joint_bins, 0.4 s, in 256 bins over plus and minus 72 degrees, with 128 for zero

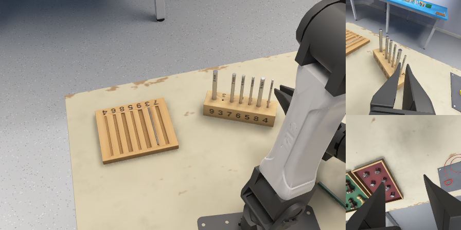R joints 1 2 99 77 92 3, 304 -297 135, 3 -3 -100, 3 100 -3, 75. L joints 70 9 147 54 162 -60, 275 217 100, 84 47 -27, 49 -87 0, 12. Camera -243 449 648, 66 -4 -75, -10 -99 -4

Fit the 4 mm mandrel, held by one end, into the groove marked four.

128 128 128 128 128 128 255 123 122 133 112 129 111 39
